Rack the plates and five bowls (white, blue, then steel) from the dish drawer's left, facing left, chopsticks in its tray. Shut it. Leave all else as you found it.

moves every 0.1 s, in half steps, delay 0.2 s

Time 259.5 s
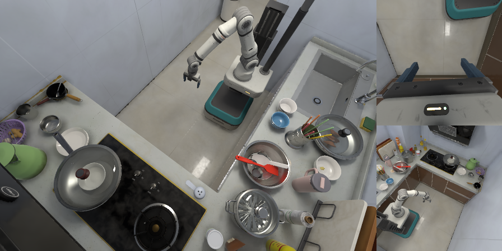C566 R517776465500600500585500447110e583655485

hold
E510504
E535515
E568530
E599544
E618552
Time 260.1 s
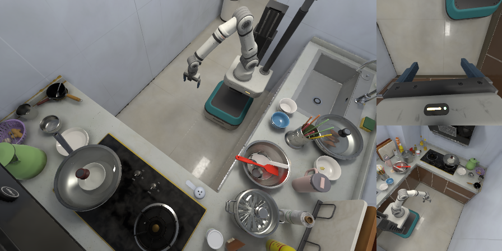C566 R517776465500600500585500447110e583655485

E620553
E604546
E573532
hold
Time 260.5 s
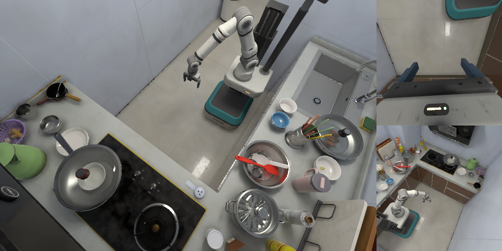C566 R517776465500600500585500447110e583655485

hold
hold
hold
hold
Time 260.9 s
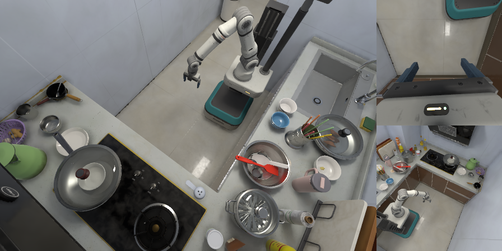C566 R517776465500600500585500447110e583655485

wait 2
B501500497
B505500489
B510500477
B515500462
R498500501 B520499448
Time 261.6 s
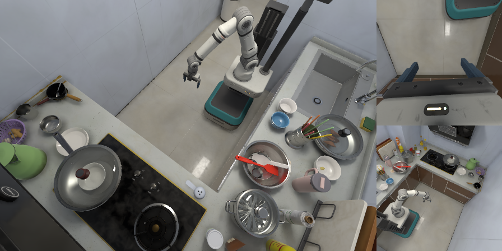C566 R516776465500600500585500447110e582655484

R499500503 B525498435
B529497424
B533496413
R498500501 B535495406
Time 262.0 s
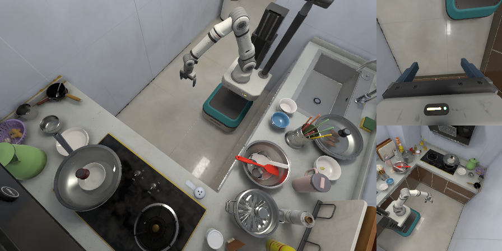C566 R506776471500600500578500438110e573655483

B537494400
R500500503 B539492397
B540490399
B538491404
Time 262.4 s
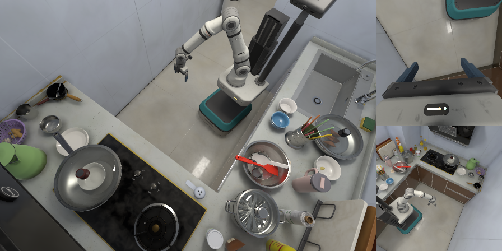C566 R490776491500600500560500420110e559655485

B537488412
B536485421
B532486425
R503496499 B531482438
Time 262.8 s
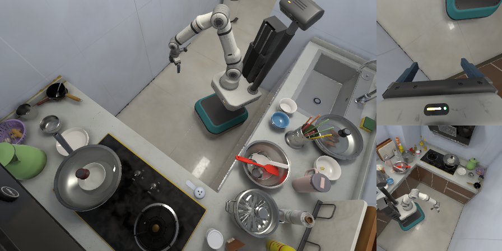C566 R481777514501600500536500407110e546655490

R496504501 B528480448
B525480455
R500498498 B521479468
B516479478
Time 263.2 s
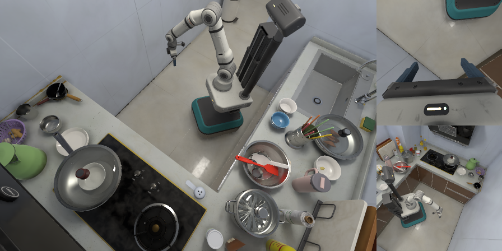C566 R479776531500600500519500402110e538655495

B510478490
hold
R500500498 B505477512
B511477522
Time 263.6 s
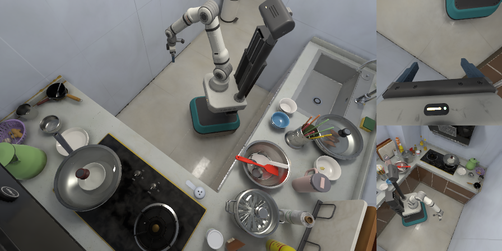C566 R477777536500600500514500401110e535655497

B518478539
R496500497 B524479560
B530481580
R498500498 B536483598
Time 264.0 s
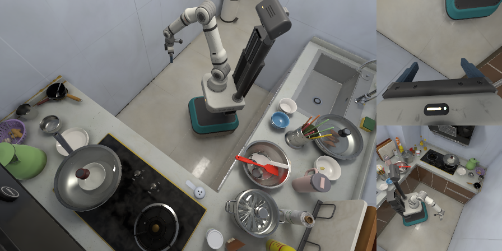C566 R471776533500600500515500401110e527655494

R498500498 B540485612
R499500498500498500500 B544487624
B546490633
B548493638
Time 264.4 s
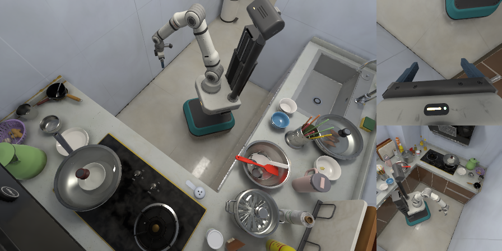C566 R449776513500600500529500404110e509655482

R500500500 B549497641
B550500641
R499500497 B547502638
B545506628
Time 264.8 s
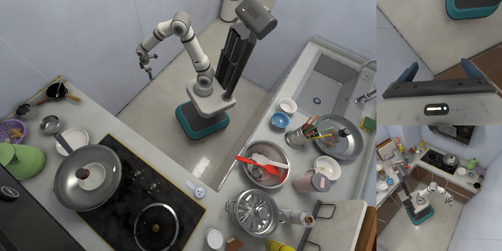C566 R424776478500600500550500414110e490655461

R501500498 B541509613
B535510595
B529513569
R501500501 B522516542
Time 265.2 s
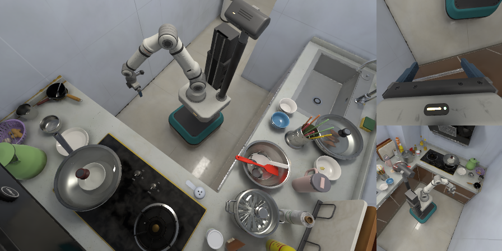C566 R409776435500600500572500431110e477655437

R499500506500502500500 B514518518
B506519499
R501498504
hold
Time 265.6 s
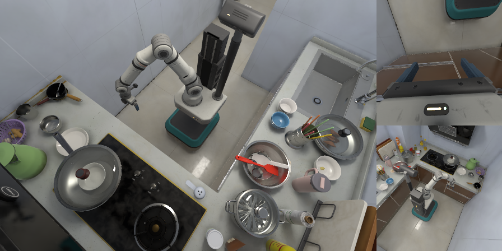C566 R405777413500600501580500440110e473655427

hold
hold
hold
hold
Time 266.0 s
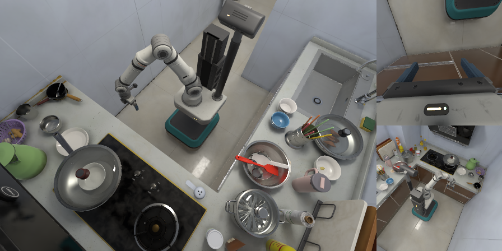C566 R405776414500600501579500439110e473655427

hold
R489510508498504507500 B500500500
R473520518495510516500
R451530531491516529500
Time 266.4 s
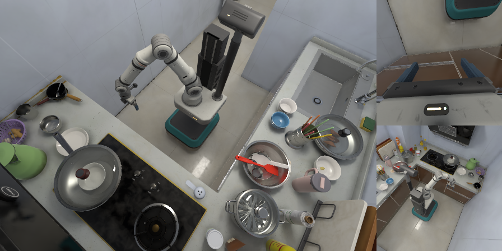C566 R404777415498600500579501438110e473655428

R431536541490522540500
R414534549490524547500
R405526553493524550500
R401516554495524551500
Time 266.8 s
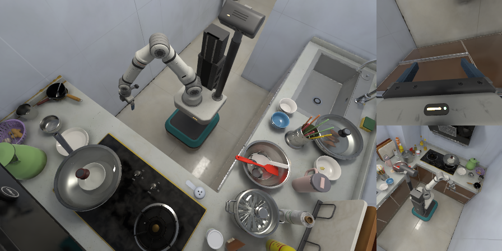C566 R388785424467594495564519426110e468657432

R399510555499522548500
R396502558501520552500
R392496563503520555500
R387490562505522556500
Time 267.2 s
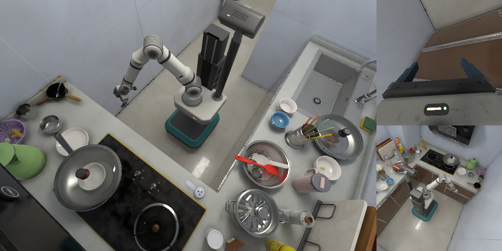C566 R366787436435576502541538417110e458664435

R384488562507522560500
R387484559510520560500
R396482555513520560500
R407484546513518560500
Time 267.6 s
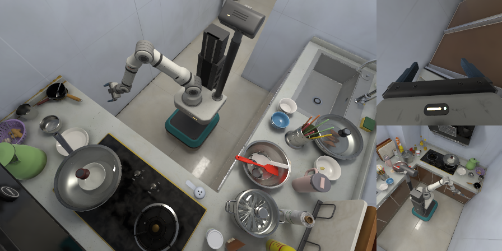C566 R345785448413547515513551415110e444677438

R417488537514516562500
R432492526514516562500
R448498514515514561500
R467504502515512556500
